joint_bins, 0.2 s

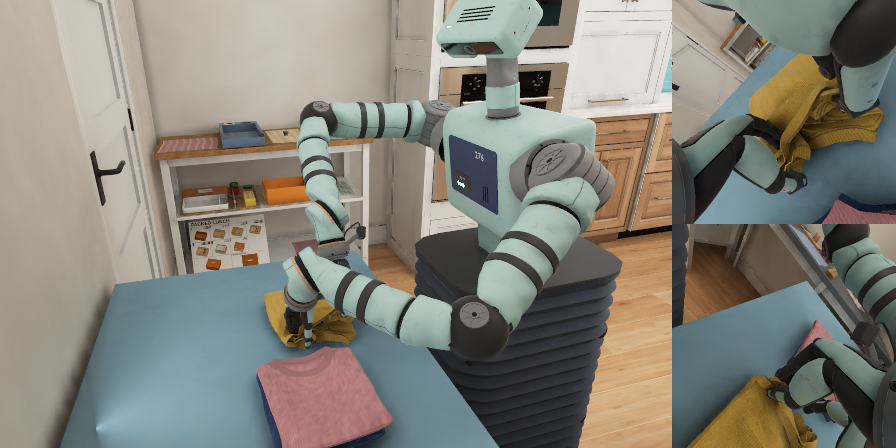R joints 104 30 -105 97 110 -33 -4, 413 69 61, 1 -11 -99, -5 99 -11, 0, tips 14 27 104, 18 39 104, 3 38 105. L joints 55 36 -47 89 95 -81 -6, 509 72 22, -2 11 -99, -20 97 11, 47, tips 13 -13 104, 17 -72 103, 4 -71 104. Torso joints 217. Base. Camera 639 832 588, -24 -89 -39, -96 27 -2

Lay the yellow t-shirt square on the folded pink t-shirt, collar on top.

128 128 128 128 128 128 128 0 128 128 128 128 128 128 128 128 128 121 131 134 131 129 136 118 142 128 128 128 128 130 129 128 130 129 128 128 128 128
